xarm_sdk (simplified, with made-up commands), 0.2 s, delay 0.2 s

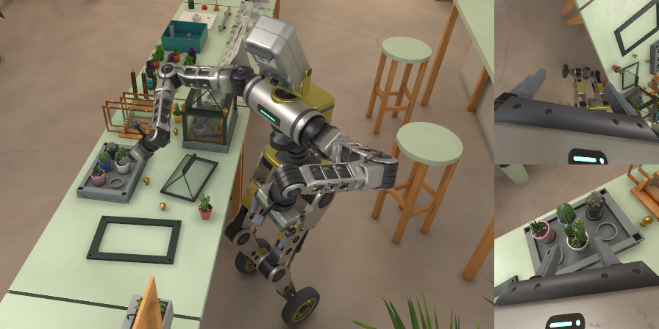R 468 -388 114, 37 -63 -69, -87 -50 0, 64. L 419 375 382, 0 -26 -97, 0 -97 26, 110. Base. Camera 994 979 1315, -48 -58 -66, -79 61 4
right.set_servo_cartesian([468.4, -388.2, 114.0, -179.6, -46.7, -60.3])
right.set_gripper_position(495)
left.set_servo_cartesian([419.5, 374.9, 382.0, 165.1, 0.0, -0.1])
left.set_gripper_position(850)
base.move(0.0, 0.0, 0.0)

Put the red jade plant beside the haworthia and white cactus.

right.set_servo_cartesian([450.7, -322.3, 155.2, -180.0, -42.2, -52.6])
right.set_gripper_position(586)
